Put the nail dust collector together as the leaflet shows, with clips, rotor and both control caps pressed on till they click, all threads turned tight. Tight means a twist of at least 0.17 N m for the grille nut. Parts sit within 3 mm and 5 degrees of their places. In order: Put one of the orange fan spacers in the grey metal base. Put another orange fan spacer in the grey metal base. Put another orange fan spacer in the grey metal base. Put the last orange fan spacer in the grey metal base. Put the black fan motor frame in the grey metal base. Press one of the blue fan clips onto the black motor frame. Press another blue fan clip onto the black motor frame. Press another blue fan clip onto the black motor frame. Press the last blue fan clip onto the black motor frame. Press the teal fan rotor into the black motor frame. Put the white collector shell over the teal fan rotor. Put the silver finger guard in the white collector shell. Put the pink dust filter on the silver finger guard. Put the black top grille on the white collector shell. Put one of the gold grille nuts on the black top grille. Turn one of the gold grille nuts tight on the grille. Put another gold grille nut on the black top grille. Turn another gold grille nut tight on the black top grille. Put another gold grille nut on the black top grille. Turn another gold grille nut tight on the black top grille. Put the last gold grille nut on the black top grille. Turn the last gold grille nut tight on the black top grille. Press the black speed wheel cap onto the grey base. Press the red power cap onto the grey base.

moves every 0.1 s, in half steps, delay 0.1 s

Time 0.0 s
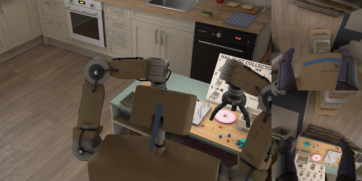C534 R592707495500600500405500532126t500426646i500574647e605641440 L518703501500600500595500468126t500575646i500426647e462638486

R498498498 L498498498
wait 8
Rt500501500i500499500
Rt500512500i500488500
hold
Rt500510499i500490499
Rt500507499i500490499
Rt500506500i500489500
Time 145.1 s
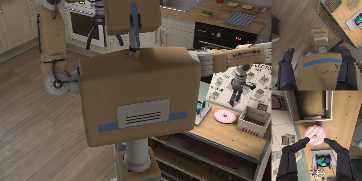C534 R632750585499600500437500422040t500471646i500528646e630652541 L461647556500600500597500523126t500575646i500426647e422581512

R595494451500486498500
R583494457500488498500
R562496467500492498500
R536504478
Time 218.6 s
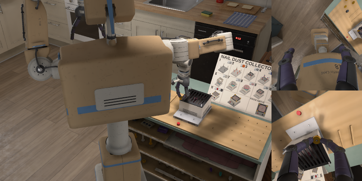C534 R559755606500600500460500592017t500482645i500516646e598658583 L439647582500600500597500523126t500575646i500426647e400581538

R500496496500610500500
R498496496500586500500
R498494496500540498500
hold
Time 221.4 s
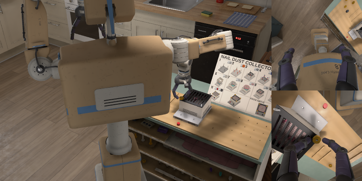C534 R559754606500600500402500483031t500476646i500523646e598657583 L440647582500600500597500523126t500575646i500426647e401581538

R498496498500390500500
R500498498502390500500e498492504
R500498498502388500500
R498496496500390500500
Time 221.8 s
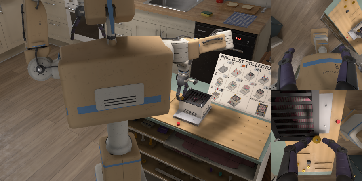C534 R559754606500600500449500414031t500476646i500523646e598656583 L440647582500600500597500523126t500575646i500426647e401581538

R498496496500388500500
R498496498500390500500
R498496498500390500500
R498496498500388500500
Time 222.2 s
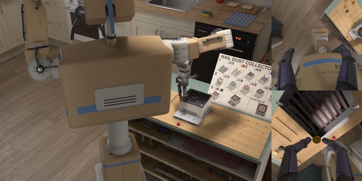C534 R559754606500600499530499405031t500476646i500523646e598656584 L440647582500600500597500523126t500575646i500426647e400581538

R498498498502386500500
R500498496502390500500e500492502
R500496496500390500500
R498496498500390502500t500503499i500497499
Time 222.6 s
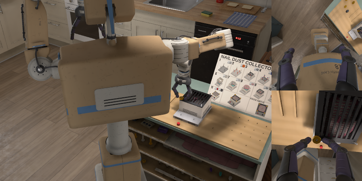C534 R559754606500600500592500461031t500476646i500523646e598655584 L440647582500600500597500523126t500575646i500426647e400581538

R498500498500386500500t500509497i500489497
R498500496500414500500t500505500i500496501
R498498496500458500500t500503501i500498501
Rt500504499i500493498
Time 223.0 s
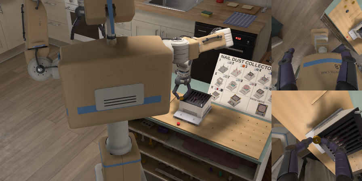C534 R559755606500600500594500535020t500481645i500518645e598655584 L440647582500600500597500523126t500575646i500426647e401581538

Rt500515493i500476488
Rt500525486i500463478
Rt500525486i500463477
R498496498500526500500t500526487i500462478
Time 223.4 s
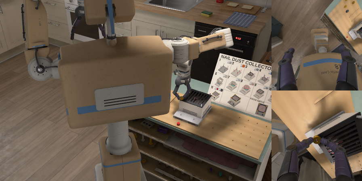C534 R559755606500600500592500540017t500483645i500517645e598655584 L440647582500600500597500523126t500575646i500426647e401581538

R498494498500572500500
R500494498500602500500
R500496498500612498500e500498502
R498494498500614498500
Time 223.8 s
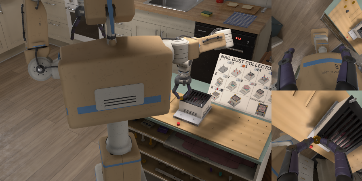C534 R559755606499600500600501495016t500484645i500516645e598656584 L440647582500600500597500523126t500575646i500426647e401581538

R498494498500614500500
R498496498500616500500
R498496498500612498500
R498494496500614498500e498496504
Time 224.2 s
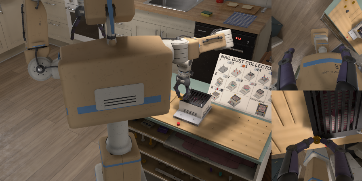C534 R559755606499600499561500421016t500484645i500516645e598656584 L440647582500600500597500523126t500575646i500426647e400581538

R498494496500614500500
R498496498500614500500
R498494496500612500500
R498494496500614498500
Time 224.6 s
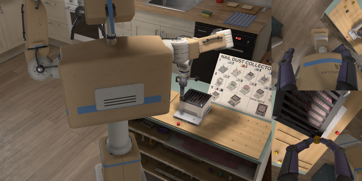C534 R559755606500600500480500402016t500484645i500516645e598656584 L440647582500600500597500523126t500575646i500426647e400581538

R498496496500614498500
R498496498500612500500
R498494498500616500500
R498494496500614500500e498500502
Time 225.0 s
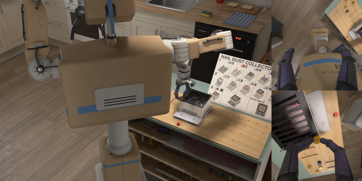C534 R559755606500600500413500451016t500483645i500516645e598658583 L439647582500600500597500523126t500575646i500426647e400581538

R498496496500614500500
R498494498500614500500
R498494498500614500500
R498494496500586500500
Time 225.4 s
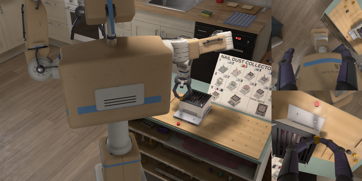C534 R559755606500600500407500536016t500483645i500516645e598658583 L440647582500600500597500523126t500575646i500426647e400581538

R498494496500544500500
hold
hold
hold
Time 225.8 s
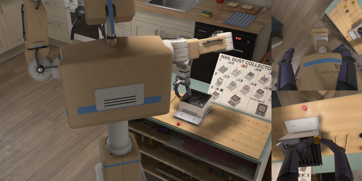C534 R559755606500600499427500568016t500483645i500517645e598659583 L440647582500600500597500523126t500575646i500426647e400581538

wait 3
R500494498
hold
hold
R498494498500520500500
R498494498500534500500
R498494498500524500500
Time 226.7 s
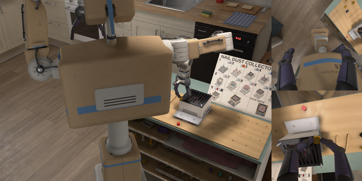C534 R559755606500600499431500572016t500483645i500517645e598659582 L440647582500600500597500523126t500575646i500426647e401581538

hold
hold
Rt500520490i500470484
Rt500507497i500489496
Rt500499500i500501500
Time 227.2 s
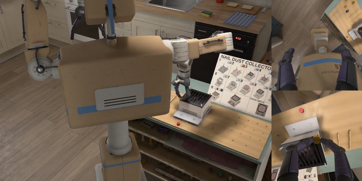C534 R559755606500600499438500578017t500483645i500517645e598659582 L440647582500600500597500523126t500575646i500426647e401581538

Rt500497500i500503500
Rt500496500i500505500
Rt500493500i500507500
hold
